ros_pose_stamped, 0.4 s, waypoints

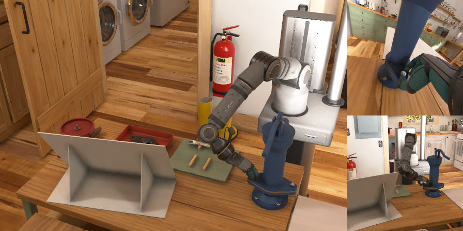R 507 -33 76, -32 35 -88, 51 85 14, 4, tips 15 28 91, 15 52 91, 5 36 62. Base. Camera 1646 207 1035, -77 -36 -53, -41 91 -2
pose: {position: {x: 0.5066, y: -0.0325, z: 0.0760}, orientation: {x: -0.245, y: -0.938, z: -0.131, w: 0.207}}
gripper: {position: 0.0038}
thumb: {thumb_x: 0.0149, thumb_y: 0.0277, thumb_z: 0.0906}
index: {index_x: 0.0150, index_y: 0.0518, index_z: 0.0914}
middle: {middle_x: 0.0054, middle_y: 0.0364, middle_z: 0.0625}
base: {forward: 0.0000, left: 0.0000, turn_left: 0.000}

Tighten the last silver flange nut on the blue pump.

pose: {position: {x: 0.5067, y: -0.0333, z: 0.0749}, orientation: {x: -0.632, y: -0.751, z: -0.140, w: 0.130}}
gripper: {position: 0.0000}
thumb: {thumb_x: 0.0153, thumb_y: 0.0337, thumb_z: 0.0876}
index: {index_x: 0.0160, index_y: 0.0433, index_z: 0.0882}
middle: {middle_x: 0.0054, middle_y: 0.0364, middle_z: 0.0595}
base: {forward: 0.0001, left: 0.0002, turn_left: 0.001}
